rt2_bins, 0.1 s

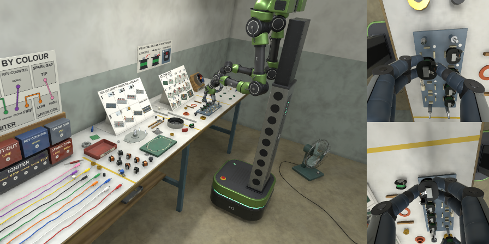R 431 -99 122, 1 -1 -100, -100 0 -1, 15, tips 0 -17 145, 12 15 145, -12 15 145. L 379 135 85, -5 0 -100, 99 -14 -5, 15, tips 0 17 144, 12 -15 146, -12 -15 145. Base. Camera -439 2006 914, 43 -78 -45, -85 -52 9

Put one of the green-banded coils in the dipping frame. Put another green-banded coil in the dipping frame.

0 128 128 128 128 128 128 254 128 128 128 128 128 128 128 128 128 128 128 128 128 128 128 254 128 128 128 128 128 128 128 128 128 128 128 128
